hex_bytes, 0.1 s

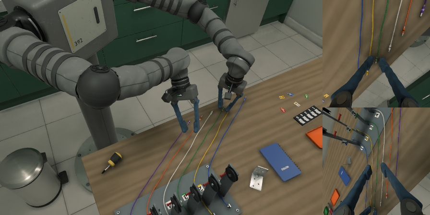R 117 724 492, 25 82 -52, -85 44 29, 30. L 290 801 662, -1 100 -1, -83 0 55, 19. Camera 827, 1 78 63, 100 -1 0

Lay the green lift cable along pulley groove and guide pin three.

800800800800800800C2D8067FD822800800800D8C
